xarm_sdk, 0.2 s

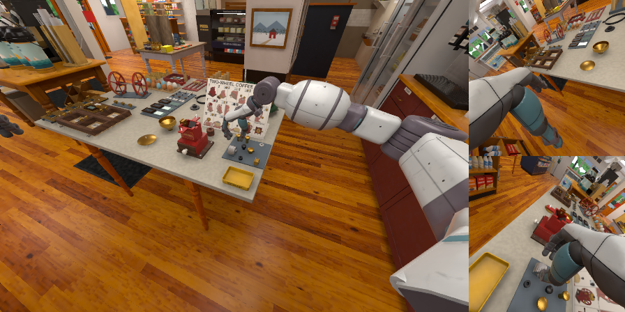R 752 -254 151, 0 0 -100, 70 71 0, 36, tips 21 30 154, 34 86 155, 9 86 154. L 718 411 335, 1 0 -100, -98 -18 -1, 119, tips 22 14 151, 34 -130 154, 9 -130 154. Base. Head -22 44. Camera 207 -31 592, 67 -27 -69, -37 -93 0
right.set_servo_cartesian([751.9, -254.4, 151.3, -179.8, 0.2, 135.5])
right.set_gripper_position(254)
right.move_thumb(21.3, 30.1, 153.6)
right.move_index(33.8, 85.8, 154.6)
right.move_middle(8.7, 86.4, 154.2)
left.set_servo_cartesian([717.8, 410.9, 335.3, -179.6, 0.0, -79.8])
left.set_gripper_position(850)
left.move_thumb(21.5, 13.6, 151.5)
left.move_index(33.6, -129.7, 153.7)
left.move_middle(9.3, -130.4, 154.4)
base.move(0.0, 0.0, 0.0)
head.move(-21.9, 43.9)

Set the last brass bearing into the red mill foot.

right.set_servo_cartesian([710.8, -298.1, 124.1, -179.6, -0.2, 135.5])
right.set_gripper_position(253)
right.move_thumb(21.5, 30.5, 153.6)
right.move_index(33.8, 85.4, 154.6)
right.move_middle(8.7, 86.4, 154.6)
left.set_servo_cartesian([717.8, 411.2, 335.1, -179.6, 0.1, -79.8])
left.move_thumb(21.8, 13.3, 151.7)
left.move_index(33.6, -129.8, 153.7)
left.move_middle(9.4, -130.6, 154.4)
base.move(0.1, 0.1, 0.0)
